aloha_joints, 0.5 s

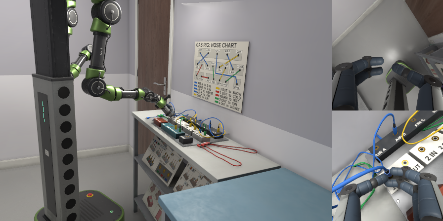R joints 8 -18 102 13 -19 113, 505 -336 904, 50 -54 -68, -81 -56 -16, 0, tips 0 -8 129, 12 13 132, -12 2 128. L joints 27 -14 140 29 -110 100, 359 341 1059, 11 31 -94, 48 -85 -23, 16, tips 0 17 130, 12 -16 131, -12 -16 131. Torso joints 744. Base. Camera -721 -1387 1334, 72 65 -24, 68 -73 3
[0.465, -0.241, 2.447, 0.498, -1.920, 1.746, 0.12, 0.000, 0.017, 0.130, 0.012, -0.016, 0.131, -0.012, -0.016, 0.131, 0.137, -0.312, 1.778, 0.232, -0.337, 1.977, 0.00, 0.000, -0.008, 0.129, 0.012, 0.013, 0.132, -0.012, 0.002, 0.128, 0.744, 0.000, 0.000, 0.000]

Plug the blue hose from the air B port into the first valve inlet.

[0.464, -0.241, 2.447, 0.498, -1.920, 1.747, 0.12, 0.000, 0.017, 0.130, 0.012, -0.016, 0.131, -0.012, -0.016, 0.131, 0.175, -0.248, 1.829, 0.232, -0.658, 2.045, 0.00, 0.000, 0.001, 0.123, 0.012, 0.002, 0.126, -0.012, 0.000, 0.126, 0.744, 0.000, 0.000, 0.000]
